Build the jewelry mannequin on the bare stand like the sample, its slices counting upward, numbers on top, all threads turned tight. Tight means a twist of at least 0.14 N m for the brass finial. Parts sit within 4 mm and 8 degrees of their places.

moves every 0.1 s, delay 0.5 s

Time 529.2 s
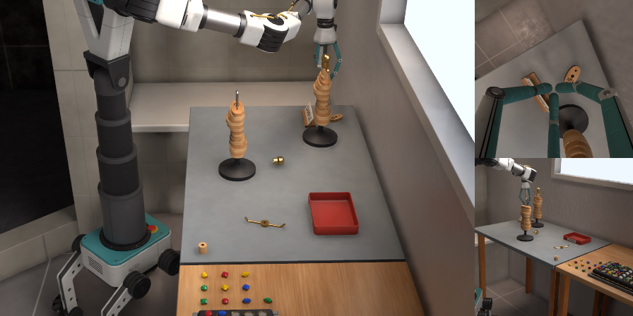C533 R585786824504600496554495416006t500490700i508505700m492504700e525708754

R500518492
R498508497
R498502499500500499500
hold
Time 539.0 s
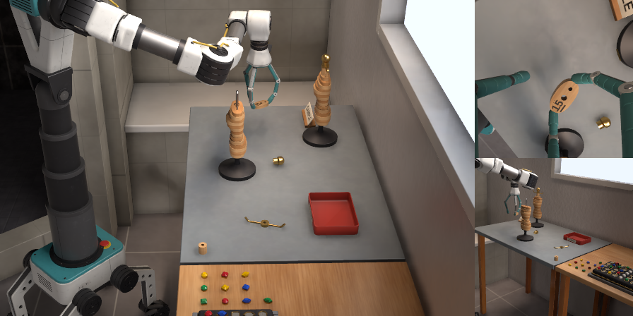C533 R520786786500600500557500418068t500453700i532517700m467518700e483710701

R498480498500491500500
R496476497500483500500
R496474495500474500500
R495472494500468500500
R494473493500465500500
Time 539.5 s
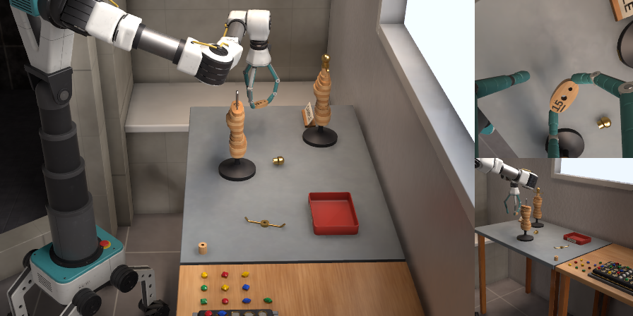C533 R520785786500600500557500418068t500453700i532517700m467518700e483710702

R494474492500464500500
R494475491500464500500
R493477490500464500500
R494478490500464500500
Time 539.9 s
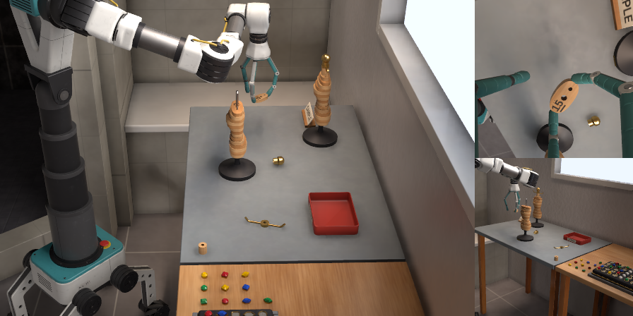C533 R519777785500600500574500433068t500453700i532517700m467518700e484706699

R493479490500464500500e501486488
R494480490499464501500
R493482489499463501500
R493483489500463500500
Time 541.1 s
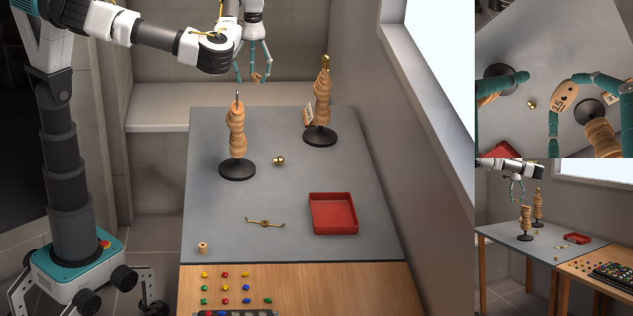C533 R514757775500600500586500551068t500453700i532517700m467518700e484695688

R493487486500463500500
R493488485500463500500
R493488485500464500500
R493488484500464500500
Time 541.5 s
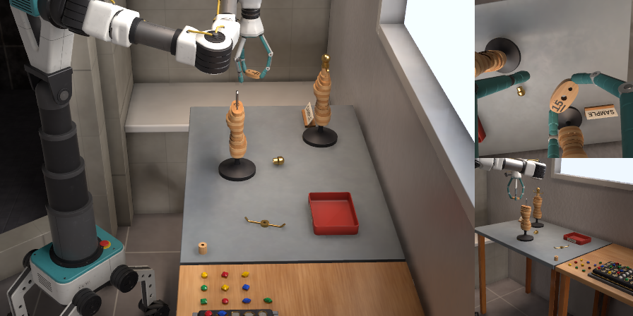C533 R512752771500600500555500583068t500453700i532517700m467518700e483692684

R493488484500464500500
R493489483499463500500
R493490483499463500500
R493490482500464500500
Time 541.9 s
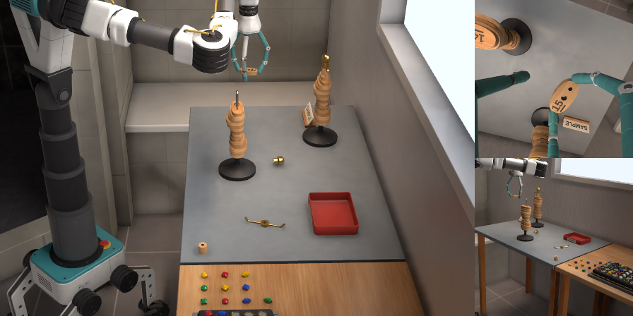C533 R510747765500600501508499600068t500453700i532517700m467518700e482689678

R493491481500464500500
R493491480500464500500
R493492479500463500500
R493493478500463500500
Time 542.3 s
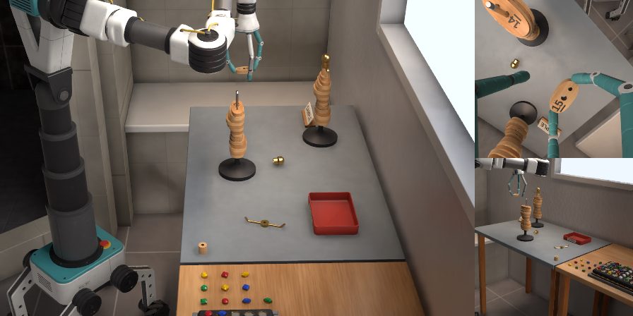C533 R509744760500600500470500595068t500453700i532517700m467518700e480687674

R494493477500464500500
R493494475500464500500
R493496475500464500500
R494498475500467500500
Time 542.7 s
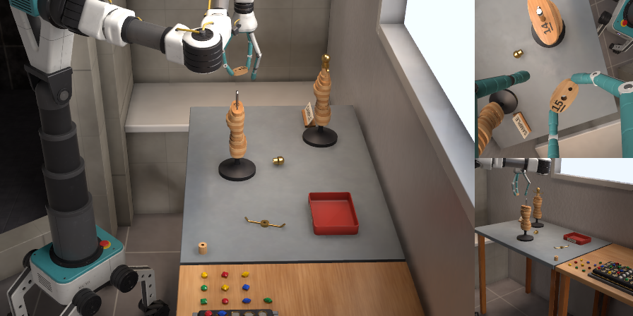C533 R506741752500600500428500569068t500453700i532517700m467518700e476683666

R495499477500472500500
R496499482500480500500
R497500488500486500500
R497500494
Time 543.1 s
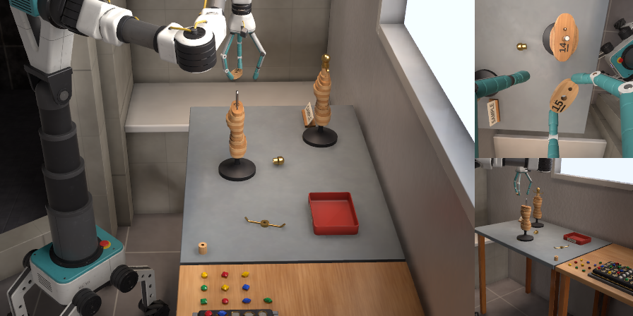C533 R505739745500600500407500537068t500453700i532517700m467518700e473679660

hold
R498499499
hold
hold
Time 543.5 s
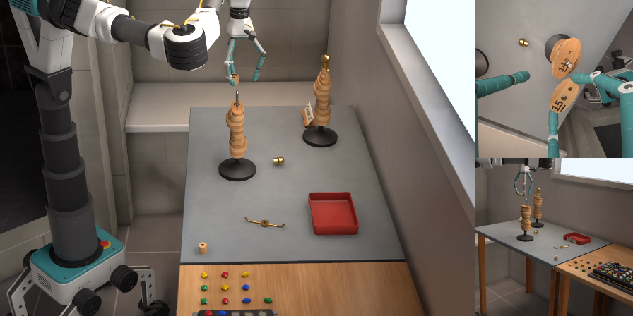C533 R504739737500600500400500502068t500453700i532517700m467518700e468675653

R500499497
R501500492
R504501485
R506501480e488493486
R506501481
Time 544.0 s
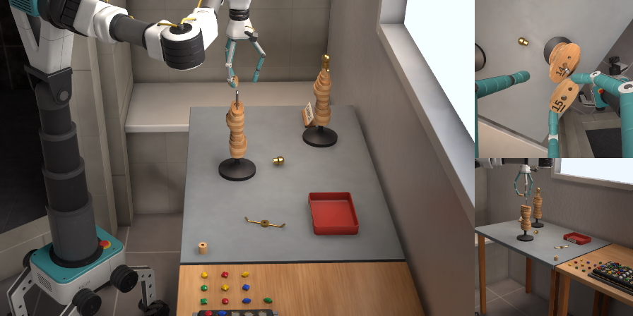C533 R503739735500600500400500496068t500453700i532517700m467518700e466674651

R504500485
R501500492
hold
hold
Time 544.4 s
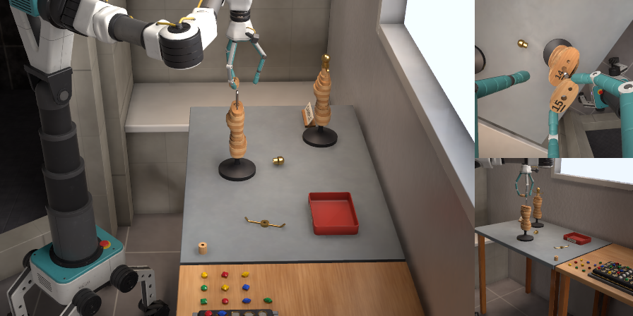C533 R504740733500600500400500496068t500453700i532517700m467518700e465672650

hold
R498500500500499500500
R498502500
R498504500
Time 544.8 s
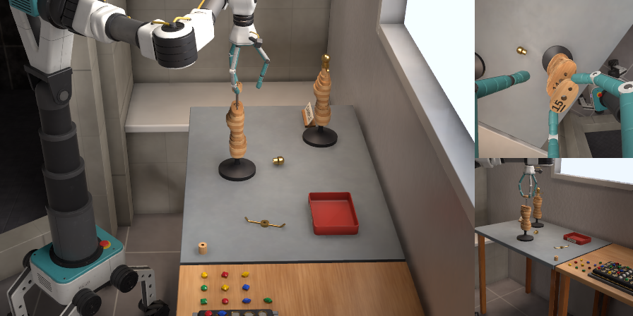C533 R506741727500600500400500496068t500453700i532517700m467518700e462671646

R499504500
R499505500
R498505500
R498505501
R498504501
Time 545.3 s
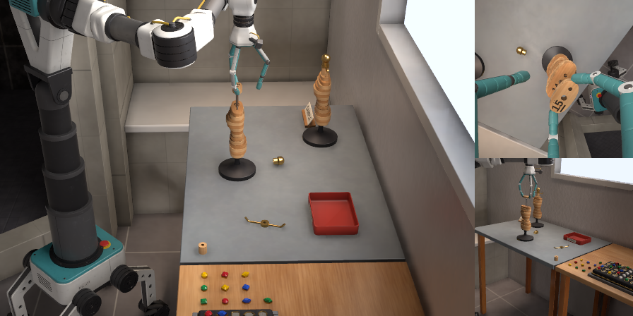C533 R506741727500600500400500495068t500453700i532517700m467518700e462671646

R498503500
R498502500
hold
hold
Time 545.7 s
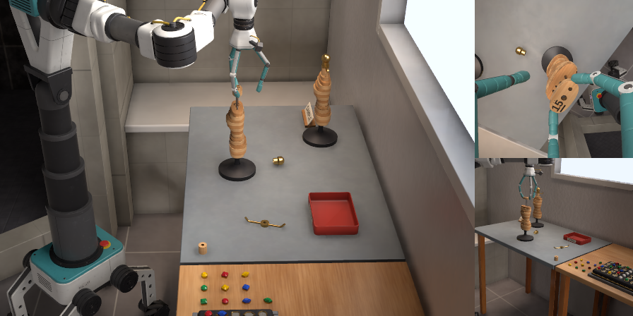C533 R506744727500600500400500495068t500453700i532517700m467518700e462671646

hold
R499504500
R498510500
R498518500
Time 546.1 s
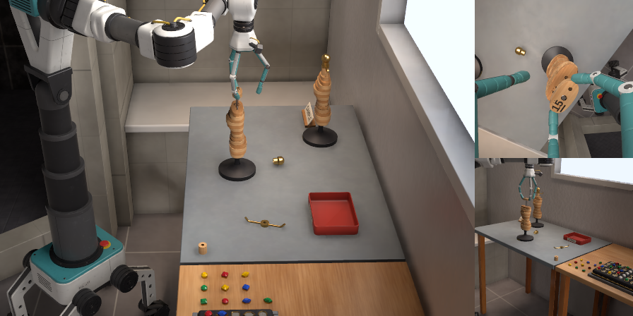C533 R506745727500600500400500495068t500453700i532517700m467518700e462671646

R498522500501500499500
R499522500
R498517500
R499510500
hold
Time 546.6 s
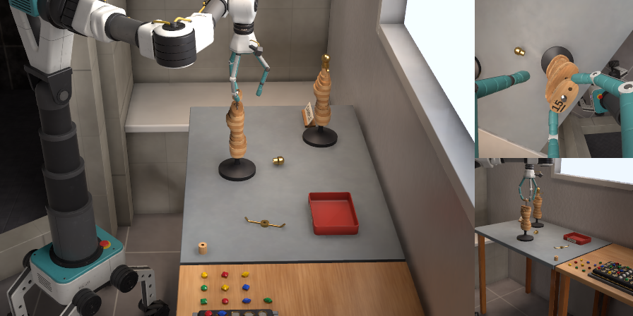C533 R506748727499600500400499495068t500453700i532517700m467518700e462671646

hold
R498498500
hold
hold
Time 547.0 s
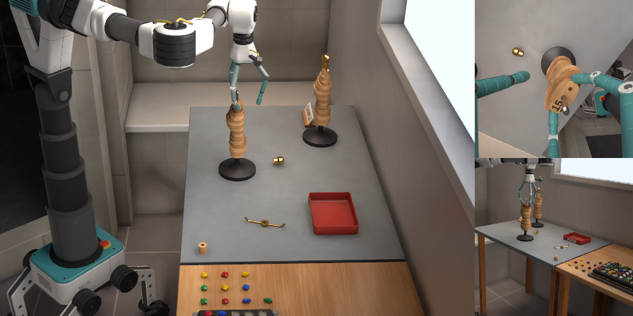C533 R506756727500600501400500495068t500453700i532517700m467518700e462671646

hold
R499499500i498500500m502499500
Ri500500501m500500501
R500499500t500499500i501500500m500501500
Rt500498500i501501500m500501500
R500499501t500497500i501501499m499501499
R501498501t500496500i502502499m498501499
R504495500t500498500m498502500
R508490499t500501500i503502500m497502500
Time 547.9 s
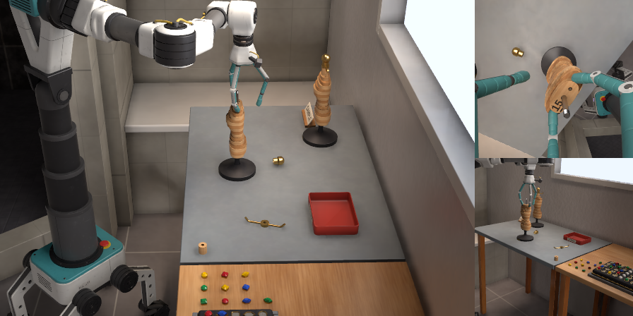C533 R507756727500600501400500495070t500453700i534518700m465518701e462671646

R515484495t500503500i505504500m495503500
R522479488t500504500m496503499
R524481477i502502500
R523486466
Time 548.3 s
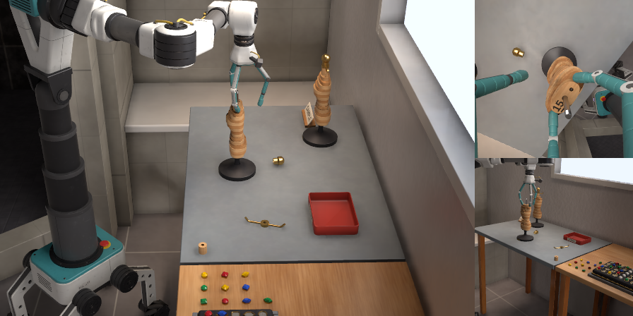C533 R507756727500600501400500495074t500450700i535519700m464519700e462671647

R516495452
R510503442m501500500e474484478
R501511436
R494516435
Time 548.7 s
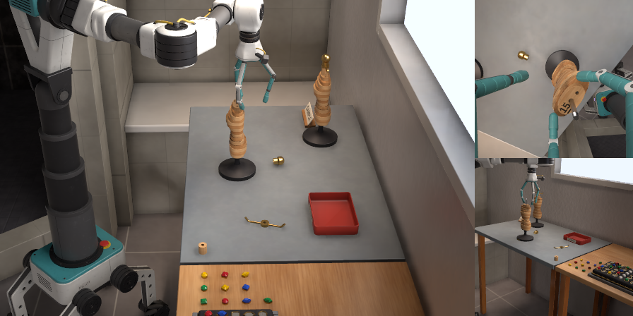C533 R512752726500600501400500495081t500452700i540523699m460523700e463671647

R486519436
R480521438499500500500
R473522440
R469524442e465483484
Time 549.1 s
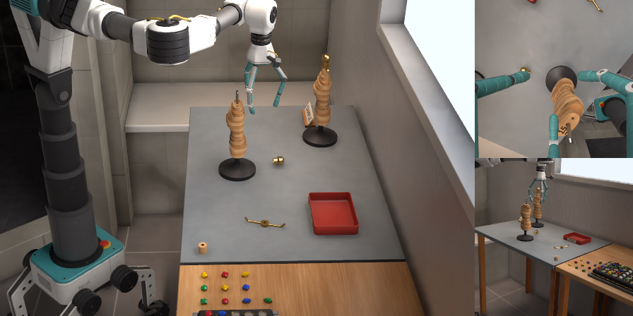C533 R520750708500600501400500495081t500453700i540523699m459524699e454665640

R466526445e465486485
R465528448
R464530449
R464532450
